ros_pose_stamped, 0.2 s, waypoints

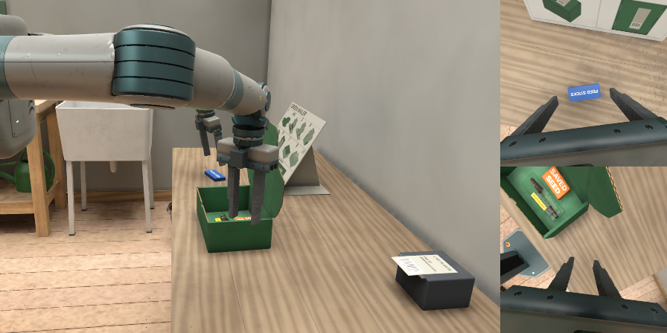R 617 -203 153, 0 0 -100, 73 -68 0, 47. L 634 497 81, 19 6 -98, 30 -95 0, 128. Base. Camera 440 -1060 542, 20 93 -30, 98 -20 5
right_pose: {position: {x: 0.6173, y: -0.2034, z: 0.1530}, orientation: {x: -0.917, y: -0.399, z: 0.002, w: 0.000}}
right_gripper: {position: 0.0473}
left_pose: {position: {x: 0.6338, y: 0.4973, z: 0.0809}, orientation: {x: -0.983, y: -0.153, z: -0.101, w: 0.016}}
left_gripper: {position: 0.1280}
base: {forward: 0.0000, left: 0.0000, turn_left: 0.000}

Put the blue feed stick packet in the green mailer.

right_pose: {position: {x: 0.6176, y: -0.2032, z: 0.1525}, orientation: {x: -0.917, y: -0.400, z: 0.002, w: 0.001}}
left_pose: {position: {x: 0.6342, y: 0.4971, z: 0.0373}, orientation: {x: -0.983, y: -0.151, z: -0.102, w: 0.018}}
left_gripper: {position: 0.1275}
